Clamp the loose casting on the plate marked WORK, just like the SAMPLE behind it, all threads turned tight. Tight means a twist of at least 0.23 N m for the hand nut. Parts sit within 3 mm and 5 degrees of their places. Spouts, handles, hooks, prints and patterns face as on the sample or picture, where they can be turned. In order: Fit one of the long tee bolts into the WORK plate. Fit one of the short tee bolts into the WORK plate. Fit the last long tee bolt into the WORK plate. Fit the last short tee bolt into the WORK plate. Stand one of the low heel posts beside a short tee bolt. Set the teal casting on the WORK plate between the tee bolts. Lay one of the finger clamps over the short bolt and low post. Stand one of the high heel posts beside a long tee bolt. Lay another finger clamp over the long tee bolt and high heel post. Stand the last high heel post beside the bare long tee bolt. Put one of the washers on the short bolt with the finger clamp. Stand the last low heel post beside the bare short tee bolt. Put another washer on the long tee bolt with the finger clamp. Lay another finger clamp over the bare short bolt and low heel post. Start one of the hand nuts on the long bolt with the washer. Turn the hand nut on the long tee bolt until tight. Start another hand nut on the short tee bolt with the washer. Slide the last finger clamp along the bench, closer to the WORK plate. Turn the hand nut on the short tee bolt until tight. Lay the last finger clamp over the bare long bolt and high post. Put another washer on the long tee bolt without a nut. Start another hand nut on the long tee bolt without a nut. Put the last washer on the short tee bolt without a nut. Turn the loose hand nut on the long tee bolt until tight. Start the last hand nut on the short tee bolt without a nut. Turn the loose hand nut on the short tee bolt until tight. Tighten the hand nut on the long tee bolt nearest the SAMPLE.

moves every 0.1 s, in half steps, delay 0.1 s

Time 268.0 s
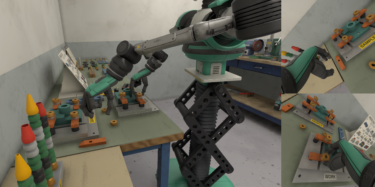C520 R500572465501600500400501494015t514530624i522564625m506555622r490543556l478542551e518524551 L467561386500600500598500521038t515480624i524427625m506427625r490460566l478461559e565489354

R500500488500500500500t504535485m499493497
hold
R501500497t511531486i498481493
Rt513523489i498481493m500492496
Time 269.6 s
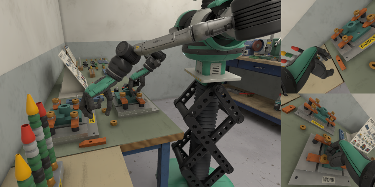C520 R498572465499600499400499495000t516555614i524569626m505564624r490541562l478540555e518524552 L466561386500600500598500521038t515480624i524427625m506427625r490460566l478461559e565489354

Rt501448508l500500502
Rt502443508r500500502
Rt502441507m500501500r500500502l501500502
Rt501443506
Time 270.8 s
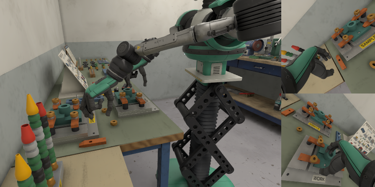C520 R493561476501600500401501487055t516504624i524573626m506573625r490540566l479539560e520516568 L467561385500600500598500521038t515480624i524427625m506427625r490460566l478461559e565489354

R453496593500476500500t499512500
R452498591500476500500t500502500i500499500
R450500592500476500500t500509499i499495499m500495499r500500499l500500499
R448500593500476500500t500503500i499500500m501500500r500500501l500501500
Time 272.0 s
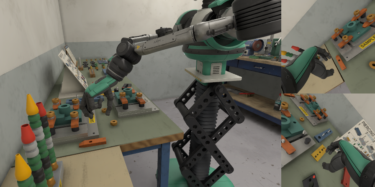C520 R460561536501600500421501438038t515520624i523573625m506573625r490540566l479539560e546501599 L467561386500600500598500521038t515480624i524427625m506427625r490460566l478461559e565489354

R449498590500476500500
R452500591500476500500
R460500578501478502500
R469500558501484502500
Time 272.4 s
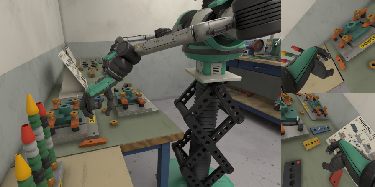C520 R450561554502600499432501426038t515520624i523573625m506573625r490540566l479539560e543502597 L467561386500600500598500521038t515480624i524427625m506427625r490460566l478461559e565489354

R479500537500490500500
R488500522
R495498510501498502500
R498498504
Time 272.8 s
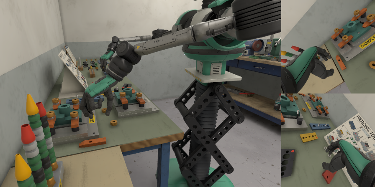C520 R445561563501600499439500421038t515520624i523573625m506573625r490540566l479539560e539504594 L467561386500600500598500521038t515480624i524427625m506427625r490460566l478461559e565489354

R499500503
hold
hold
hold
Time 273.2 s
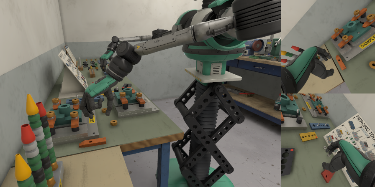C520 R445561564501600499439500421038t515520624i523573625m506573625r490540566l479539560e539504594 L467561386500600500598500521038t515480624i524427625m506427625r490460566l478461559e565489354

B500500503
B500501510
B500502520
B501502530
B501502538
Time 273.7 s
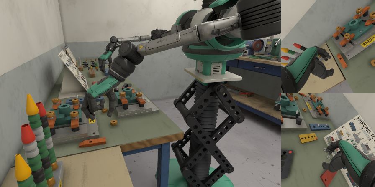C520 R441561558501600499442500418038t515520624i523573625m506573625r490540566l479539560e532504591 L471561380500600500597500525038t515480624i524427625m506427625r490460566l478461559e572489353

B501503546
B501504554
B501505561
B501505567
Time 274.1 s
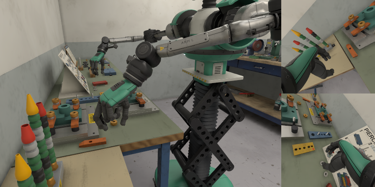C520 R431561533501600499455500411038t515520624i523573625m506573625r490540566l479539560e515504579 L486561362500600500592500540038t515480624i524427625m506427625r490460566l478461559e592489350

B501506572
B502506576
B502506579
B501506580
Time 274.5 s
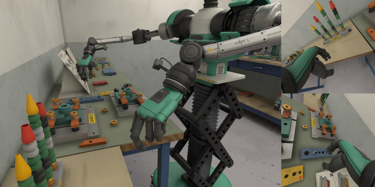C520 R424561500501600500473500404038t515520624i523573625m506573625r490540566l479539560e499504563 L511561343500600500583500556038t515480624i524427625m506427625r490460566l478461559e613489350

B501506581
B501506580
B501506578
B501506575
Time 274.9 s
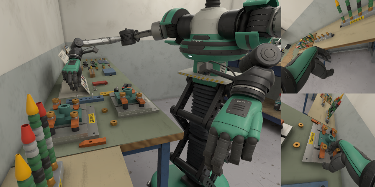C520 R424561451501600500500500400038t515520624i523573625m506573625r490540566l479539560e478504529 L551561324500600500564500577038t515480624i524427625m506427625r490460566l478461559e651489361

B502505572
B502505567
B501504560
B501504553
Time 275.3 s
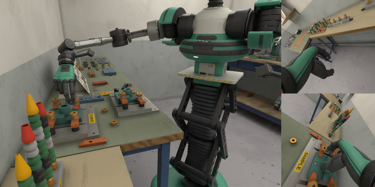C520 R433561415501600500522500402038t515520624i523573625m506573625r490540566l479539560e470504504 L584561317500600500546500589038t515480624i524427625m506427625r490460566l478461559e673489374

B501503546
B501503538
B500502528
B500502519
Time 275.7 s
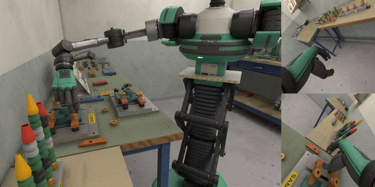C520 R442561396501600500533500406038t515520624i523573625m506573625r490540566l479539560e468504491 L604561317500600500535500594038t515480624i524427625m506427625r490460566l478461559e683489382

B500501510
hold
hold
hold
